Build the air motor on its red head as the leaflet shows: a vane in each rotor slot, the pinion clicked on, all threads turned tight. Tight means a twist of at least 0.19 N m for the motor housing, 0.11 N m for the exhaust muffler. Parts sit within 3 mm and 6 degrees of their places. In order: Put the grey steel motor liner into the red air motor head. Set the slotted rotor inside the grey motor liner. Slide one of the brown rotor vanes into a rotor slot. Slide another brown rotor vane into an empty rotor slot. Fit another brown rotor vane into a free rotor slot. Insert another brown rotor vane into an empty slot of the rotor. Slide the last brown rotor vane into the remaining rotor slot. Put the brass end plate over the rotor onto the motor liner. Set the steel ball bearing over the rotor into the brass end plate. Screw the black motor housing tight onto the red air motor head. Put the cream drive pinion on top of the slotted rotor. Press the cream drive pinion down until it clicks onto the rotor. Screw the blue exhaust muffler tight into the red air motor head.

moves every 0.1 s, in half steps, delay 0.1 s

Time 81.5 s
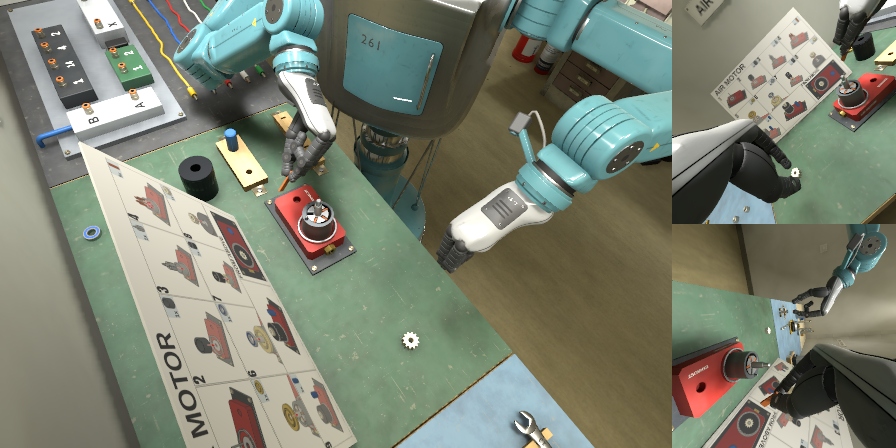C557 R490617350462581455565489425000t515540624i516553626m507545563e443622423 L549618317500600499585501553007t515469625i515438626m506456574e634577360

R509500478517550454500e523482472
R509502480514548456500e503468477
R510506482514544459500e492464483
R507508485514540462500e490468487
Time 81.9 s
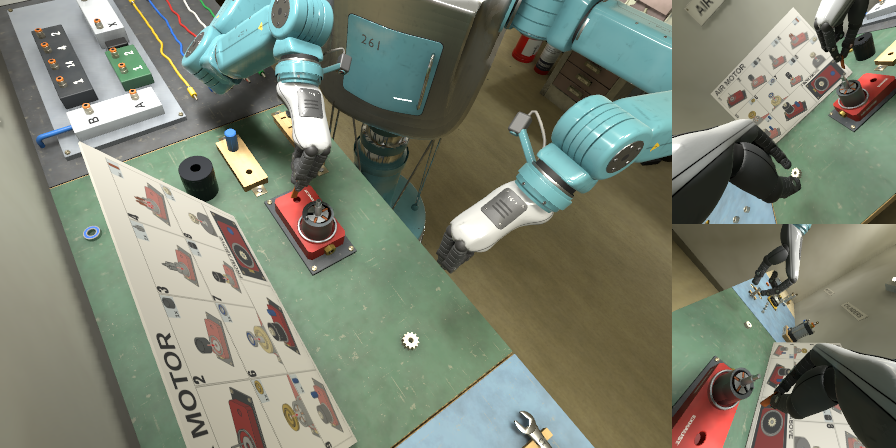C557 R493618347480595477528483406000t515540624i516553626m507545563e449619417 L549618317500600499585501553007t515469625i515438626m506456574e634577360

R509510486511536468500e493472490
R509510489508528476500e494480494
R509512492505518485500e502492496
R510512493503508492500e501498499
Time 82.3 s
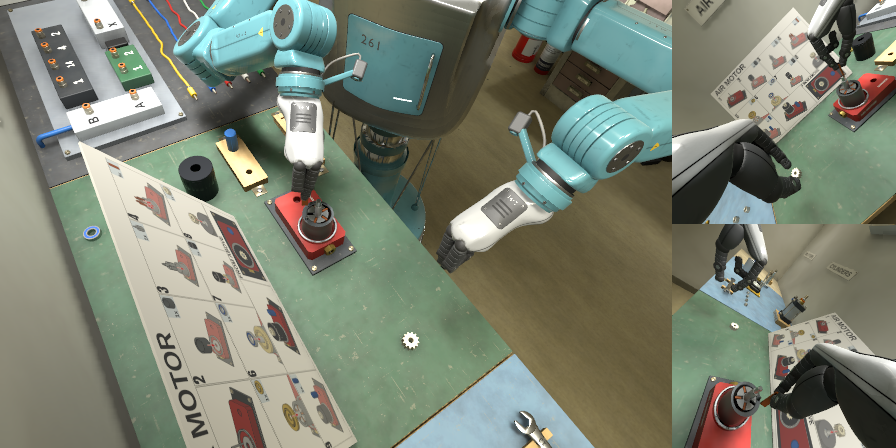C557 R495620344497599488500488401000t515540624i516553626m507545563e448613414 L549618317500600499585501553007t515469625i515438626m506456574e634577360

R511510495e499496499
R506506497
hold
hold
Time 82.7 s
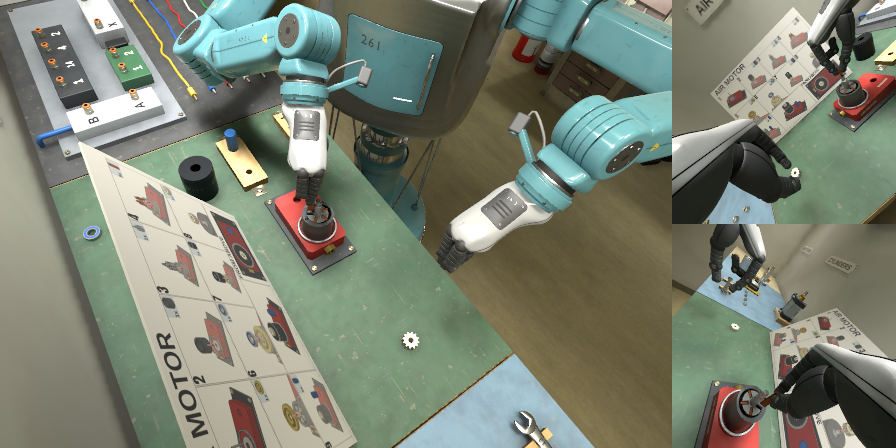C557 R496622343499599488499488401000t515540624i516553626m507545563e448612414 L549618317500600499585501553007t515469625i515438626m506456574e634577360

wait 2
R500502500499500499500
R500506500499502496500
R499510501
R500510500
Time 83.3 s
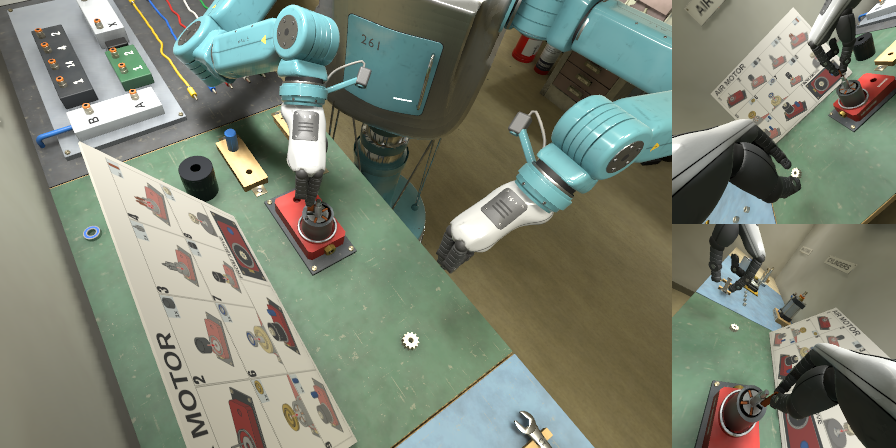C557 R497622343500599488498488401000t515540624i516553626m507545563e447613414 L549618317500600499585501553007t515469625i515438626m506456574e634577360

R500510500
R500510500
R500512500
R500512500
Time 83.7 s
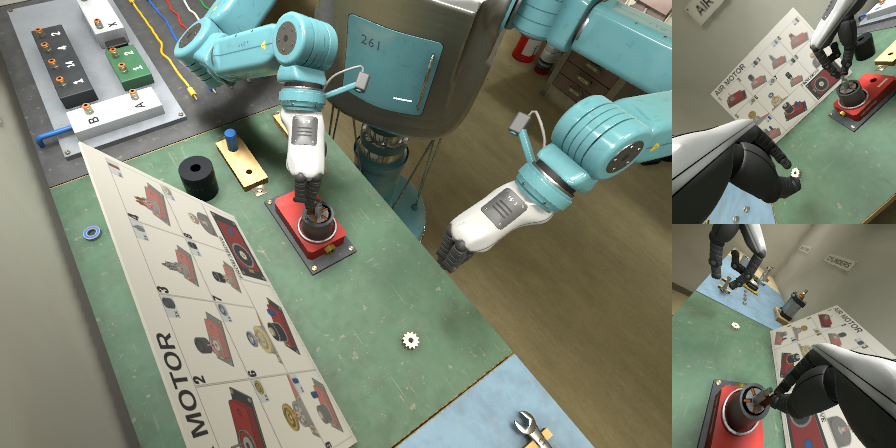C557 R496625343500599488498488401000t515540624i516553626m507545563e447614415 L549618317500600499585501553007t515469625i515438626m506456574e634577360

R500512500
R500512500
R500512500
R500510500
